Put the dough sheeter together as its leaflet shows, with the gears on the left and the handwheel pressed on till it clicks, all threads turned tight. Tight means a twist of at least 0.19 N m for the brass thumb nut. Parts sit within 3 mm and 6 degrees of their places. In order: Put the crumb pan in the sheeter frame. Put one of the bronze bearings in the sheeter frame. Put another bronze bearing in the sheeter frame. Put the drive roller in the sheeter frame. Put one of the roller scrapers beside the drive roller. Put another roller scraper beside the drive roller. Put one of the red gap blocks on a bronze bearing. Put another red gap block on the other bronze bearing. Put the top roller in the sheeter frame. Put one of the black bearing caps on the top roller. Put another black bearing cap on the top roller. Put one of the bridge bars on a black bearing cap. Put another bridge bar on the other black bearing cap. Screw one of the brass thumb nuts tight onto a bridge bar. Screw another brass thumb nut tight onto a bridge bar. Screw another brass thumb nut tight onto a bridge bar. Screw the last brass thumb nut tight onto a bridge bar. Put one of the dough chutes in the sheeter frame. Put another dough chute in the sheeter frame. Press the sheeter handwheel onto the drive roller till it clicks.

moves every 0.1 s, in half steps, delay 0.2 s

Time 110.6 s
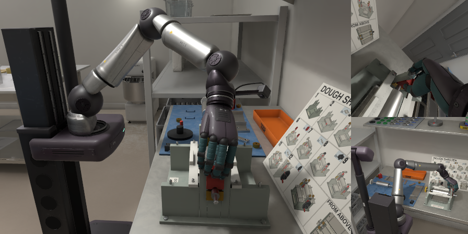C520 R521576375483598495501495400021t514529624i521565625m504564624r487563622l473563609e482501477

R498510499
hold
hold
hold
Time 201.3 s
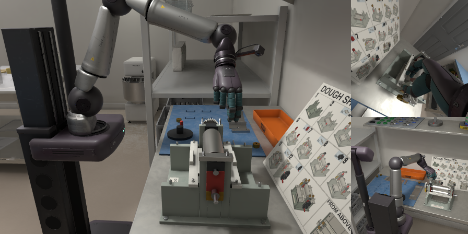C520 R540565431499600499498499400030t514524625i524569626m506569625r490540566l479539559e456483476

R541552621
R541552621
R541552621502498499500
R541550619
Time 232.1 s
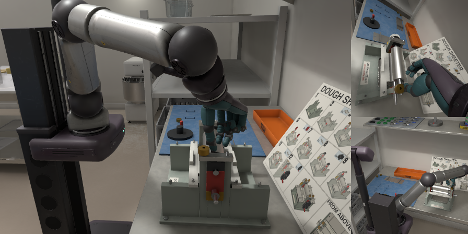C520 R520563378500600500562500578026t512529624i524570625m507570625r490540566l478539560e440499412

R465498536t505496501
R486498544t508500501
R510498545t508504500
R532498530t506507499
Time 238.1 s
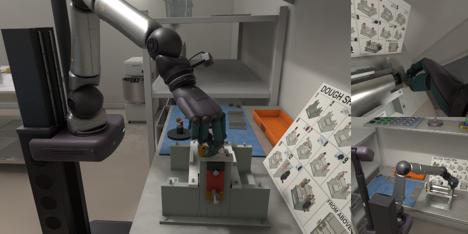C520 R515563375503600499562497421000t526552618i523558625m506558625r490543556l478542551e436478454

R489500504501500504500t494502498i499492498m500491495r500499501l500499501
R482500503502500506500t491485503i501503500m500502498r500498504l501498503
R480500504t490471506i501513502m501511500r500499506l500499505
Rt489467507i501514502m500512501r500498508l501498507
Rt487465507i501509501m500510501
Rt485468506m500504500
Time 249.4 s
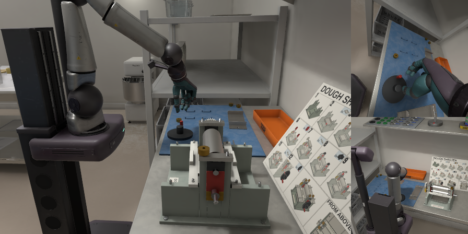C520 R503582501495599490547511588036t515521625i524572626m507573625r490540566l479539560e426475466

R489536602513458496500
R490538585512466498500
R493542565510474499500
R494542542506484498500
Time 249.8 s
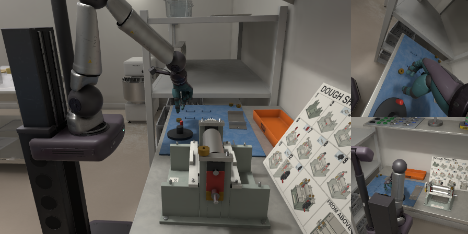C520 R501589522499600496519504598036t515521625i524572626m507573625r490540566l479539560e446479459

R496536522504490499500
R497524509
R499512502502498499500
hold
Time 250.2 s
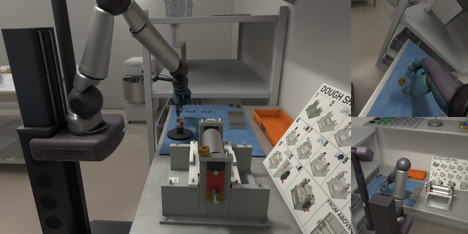C520 R500596530500600499509501600036t515521625i524572626m507573625r490540566l479539560e456483458

R498500499
hold
hold
hold
hold
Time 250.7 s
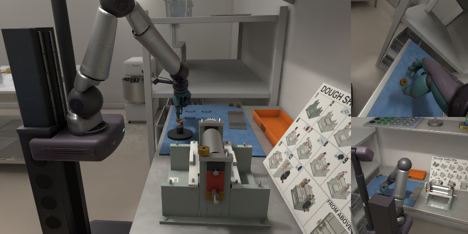C520 R500597530500600500509500600036t515521625i524572626m507573625r490540566l479539560e457484458

R499498496
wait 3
R499508498
R501518498
R501528498
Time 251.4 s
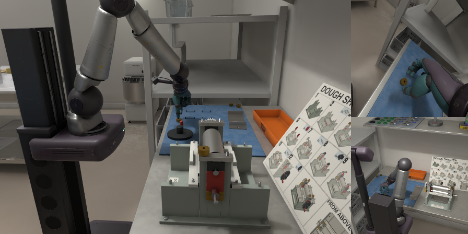C520 R500597530500600500509500600036t515521625i524572626m507573625r490540566l479539560e457484458

R499530498
R498528499
R498522499
hold
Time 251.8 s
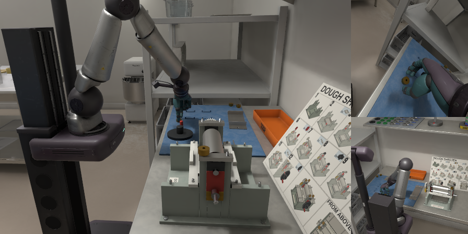C520 R501602530500600500509500600036t515521625i524572626m507573625r490540566l479539560e461486457

hold
R498500499
hold
hold
Rt500513500i500487500m500488500
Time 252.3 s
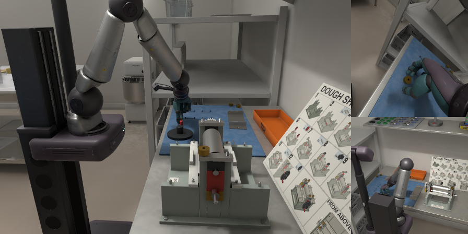C520 R501604530500600500509500600036t515521625i524572626m507573625r490540566l479539560e463487456

hold
Rt500506499i500497499m500495500
Rt501506498i499497499m500500499r500500499l500500499
Rt501512496i499495498m499498498r500500497l500500497
Rt501514496i499491498m499495498l501500497
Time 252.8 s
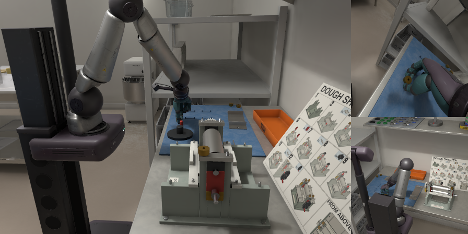C520 R501604530500600500509500600019t515529625i524564626m507563626r490540566l479539560e463487456

Rt501512496r500500497
R499496498t502512497i499490497m500494498r500500497l501501497
R499488496t502510497i499492497m500495498
R500476492t501508498i498493498m500497499r500500497l500500498
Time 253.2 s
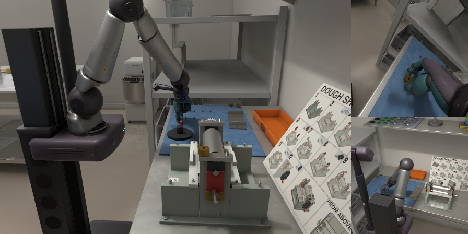C520 R501604530500600500509500600017t514532624i524564626m506563625r490540562l479539557e463487456

R501460477500502500500r500500497l500500498
R506450452500504500500l500500498
R510442424500508500500i499493498r500501498l500501498
R515440399500510500500
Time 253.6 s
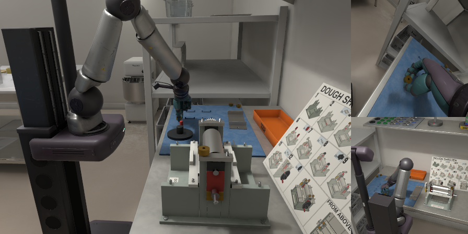C520 R501600528500600500509500600017t515531624i523564626m506563625r490540559l479540553e458484456

R516440382500514500500
R520442373500514500500t501511497m500497499r499501499l500501499
R520444368500514500500t501512497i499492498m500496499
R520446366500514500500t501513496i499491497m500495498r500501499
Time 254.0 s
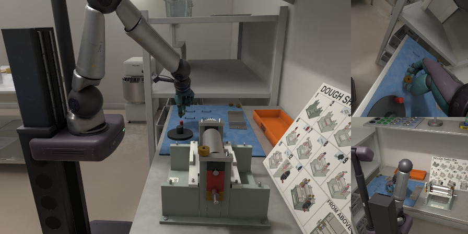C520 R504590511500600500515500599017t515531624i524564626m506563625r490541557l479541552e443479453

R519448364500514500500r500502499
R519448364501516502500
R519446364501514502500t502513496
R519446364499514502500
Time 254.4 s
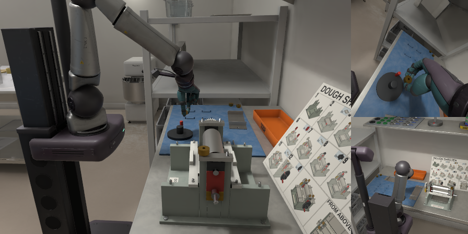C520 R507581489501600500523499597017t514531624i524563625m506563624r490542556l478541551e433477454

R520446366498514501500
R520448366498516501500
R520448366500516500500
R519446364500514500500
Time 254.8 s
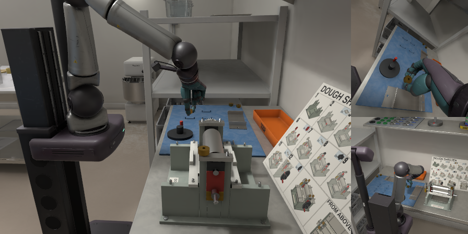C520 R510573470500600500530500595017t514531624i524563625m506563624r490543556l478541551e431477454

R519446364500514500500t502511497i499493498m500497499
R520446366498514501500t502512497i498492498m500496499
R521452364498516501500t501511497m500497499
R521460364498516501500t501509498i499493498
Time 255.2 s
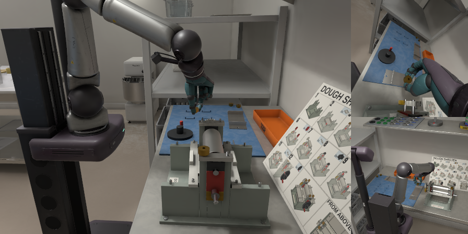C520 R514564444500600501540499592017t515531624i524563625m506563625r490543556l478541551e432478448

R520468360500516500500m500498499
R520474360500514500500
R522476359500514500500
R522476359500516500500
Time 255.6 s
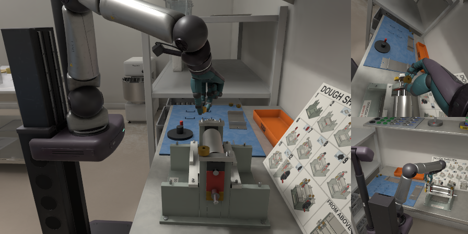C520 R518557421500600500548500588017t514531624i524563625m506563625r490543556l478541551e436482438

R520476360498516501500
R519476364498516501500
R518484373498514501500t501511497m500497499
R515496387500512500500t502512497i498492498m500496499
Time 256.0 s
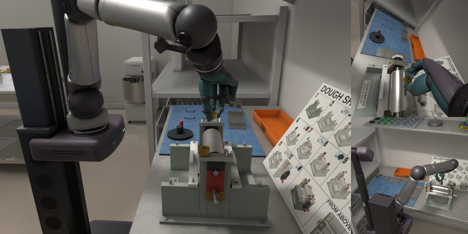C520 R521553401500600501554499584017t514531624i524563625m506563625r490543556l478541551e441488428

R514512408500510500500t502514496i498491497m500495498
R510528430500508500500t502511497i499492498m500497499
R507536454t501513496i499491497m500496498
R503536474t501509497i499493498m500498499
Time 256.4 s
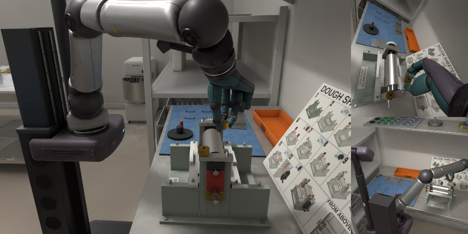C520 R524552381500600501560500580017t515531624i524563626m506563625r490543556l478541551e447497417

R500526487498502499500
R499516496
hold
hold
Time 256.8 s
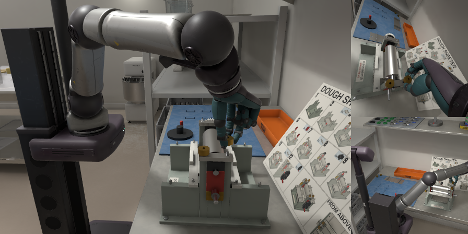C520 R525559374500600501562500578017t514531624i524563625m506563625r490543556l478541551e450502412

hold
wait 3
R497498505
hold
hold
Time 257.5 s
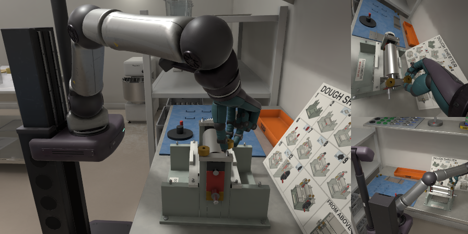C520 R525559374500600500563500578017t514531624i524563625m506563625r490543556l478541551e449502412

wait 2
R499500502502500499500
R498504501
R498508499
R496510499502500499500
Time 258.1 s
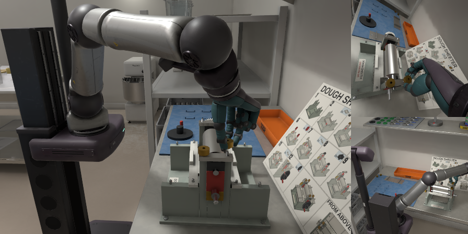C520 R525560374500600500563500578017t514531624i524563625m506563625r490543556l478541551e449502412

R496512501
R497512503
R499510502
hold
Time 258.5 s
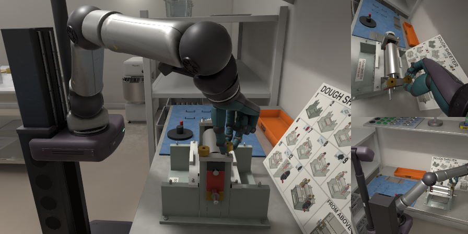C520 R525561374500600502563499578017t514531624i524563625m506563625r490543556l478541551e449502412

Rt502511498i499493498
Rt502512497i498492497m500497499
Rt502514496i498491497
R499504502
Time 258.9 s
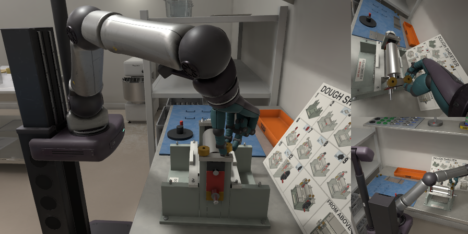C520 R525562374500600502563498578017t514531624i524563625m506562624r490543556l478541551e449503412

hold
R501500502
R501494502499500502500
R502492501499500504500
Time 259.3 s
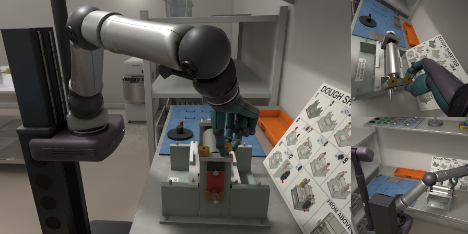C520 R525562374500600502563498578017t514531624i523563625m506562624r490543556l478541551e449503412

R502492501500500506500
R501492502
hold
R498496501
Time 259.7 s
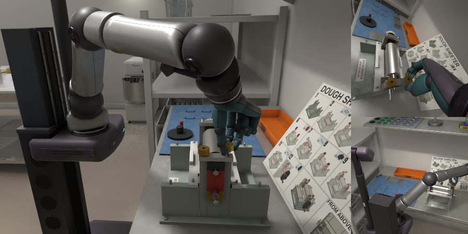C520 R526561374498600502563500578017t514531624i523563625m506562624r490543556l478541551e451503412

hold
hold
R499498502
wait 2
R499498502
R501502502501500502500
R501504504501498504500
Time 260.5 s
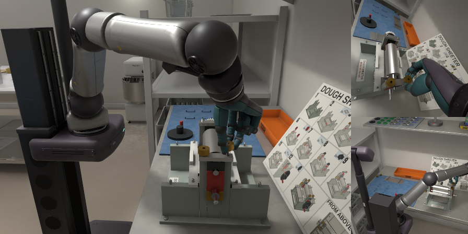C520 R526561374497600502563500578017t514531624i523563625m506562624r490543556l478541551e451504412

R499504504
hold
hold
R496498501
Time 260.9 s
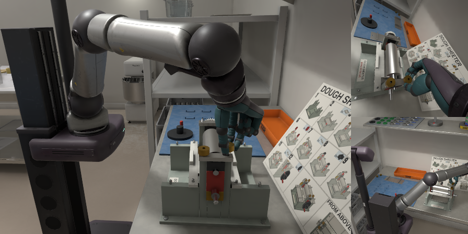C520 R526562374496600502562501578017t514531624i523563625m506562624r490543556l478541551e452505411

hold
R498500499
R500500500
hold
R503500503
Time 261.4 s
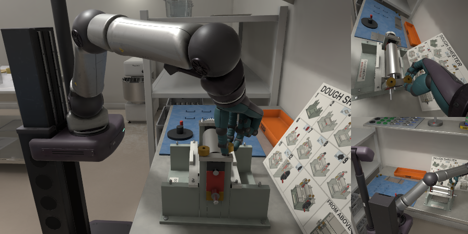C520 R526562374495600502562501579017t514531624i523563625m506562624r490543556l478541551e452505411

R501500504
hold
R499500504
R497500505
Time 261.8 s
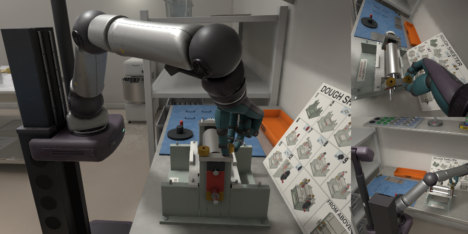C520 R526562374495600502562501578017t514531624i523563625m506562624r490543556l478541551e452505411

hold
R495500504
hold
R496498501t502512497i499492498m500498500
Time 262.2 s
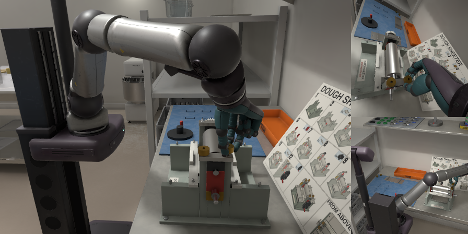C520 R526563374495600502562501578017t514531624i523563625m506562624r490543556l478541551e452505411

R498498501t502509498i499493498m500499500
R500498500
hold
R501500502
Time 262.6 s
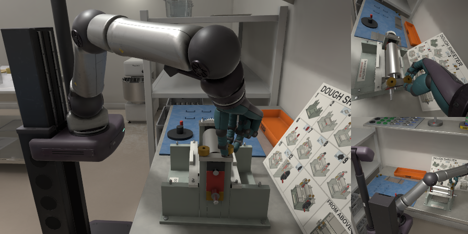C520 R526563374495600502562501579017t514531624i523563625m506563625r490543556l478541551e452505411

hold
R499500504
R499500504
R499502502t501512497i499492498m500498499
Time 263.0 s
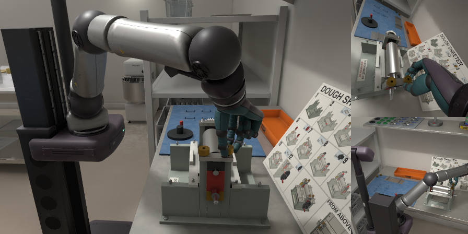C520 R526563374495600502562501578017t515530624i523563625m506562625r490543556l478541551e452505411

R499502502t502514496m500497499
Rt502515496
Ri499492497
hold
hold
R499498502
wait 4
R499498502
hold
hold
Rt501510497i499494498m500499499
R499500502t500503500i500498500m500499500
Rt500499500i500501500m500501500
Rt500497500i500503500m500503500
Rt500495500i500506500m500506500
Rt501494499i500506500m500506500r500499502l501498503
Rt500496500i500503500m500504501r500498506l500498505
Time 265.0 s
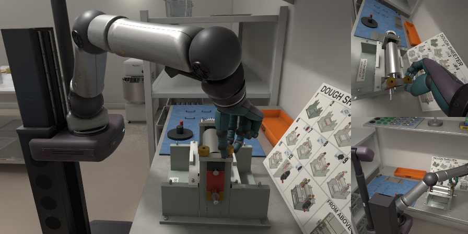C520 R526563374495600502562501579022t514528625i524565625m506564624r490543556l478541551e452505411

Rm500502501r500499504l500499504
R497498503r500497504l500500502
R499494509496500495500t500501500r500498504l500500502
R498490515495500489500
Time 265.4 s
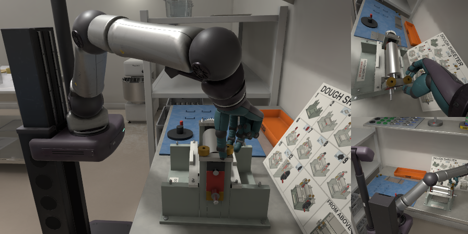C520 R526563374495600502562501579031t515523625i524569625m506569625r490541561l478540555e452505411

R492488530
R489492541r500501501l501500502
R500496548r500501501
R518498545r500501501
